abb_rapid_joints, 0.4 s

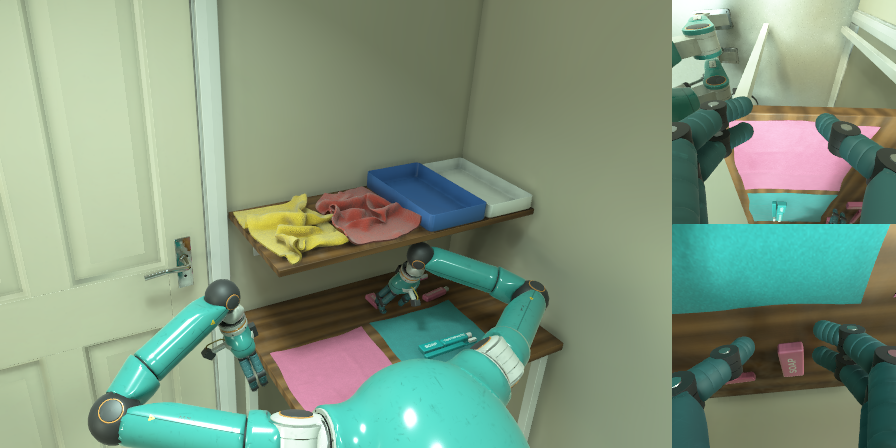R joints 75 84 -27 115 74 -87 -37, 564 -315 45, 42 0 -91, 7 100 4, 46, tips 0 -32 146, 12 31 147, -12 31 147. L joints 94 85 -29 128 -64 96 70, 392 195 123, 1 -26 -97, 100 -4 2, 49, tips 0 34 145, 12 -32 147, -12 -32 147. Torso joints 310. Base. Camera -629 612 1069, 76 -46 -46, -50 -86 4
T_ROB_R: MoveAbsJ [75.3,83.7,-26.8,115.3,74.1,-87.1,-37.2], vmax, fine, tool0;
T_ROB_R: g_MoveTo 46.1;
T_ROB_R: Set_thumb [0.0,-32.4,145.9];
T_ROB_R: Set_index [11.5,31.0,147.1];
T_ROB_R: Set_middle [-11.5,30.8,146.9];
T_ROB_L: MoveAbsJ [94.5,85.2,-28.9,127.9,-64.1,96.2,69.7], vmax, fine, tool0;
T_ROB_L: g_MoveTo 49.5;
T_ROB_L: Set_thumb [0.0,34.1,145.2];
T_ROB_L: Set_index [11.5,-32.5,146.6];
T_ROB_L: Set_middle [-11.5,-32.5,146.6];
Set_torso [309.6];
Set_base [0.0,0.0,0.0];

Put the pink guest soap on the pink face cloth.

T_ROB_R: MoveAbsJ [81.4,77.9,-30.3,106.2,74.1,-91.3,-43.4], vmax, fine, tool0;
T_ROB_R: Set_thumb [0.0,-32.5,145.9];
T_ROB_R: Set_index [11.5,31.1,147.0];
T_ROB_R: Set_middle [-11.5,30.9,146.8];
T_ROB_L: MoveAbsJ [94.5,85.2,-28.8,128.0,-64.1,96.2,69.7], vmax, fine, tool0;
T_ROB_L: g_MoveTo 49.6;
T_ROB_L: Set_thumb [0.0,33.8,145.1];
T_ROB_L: Set_index [11.5,-32.7,146.4];
T_ROB_L: Set_middle [-11.5,-32.7,146.4];
Set_base [-0.1,0.1,0.0];
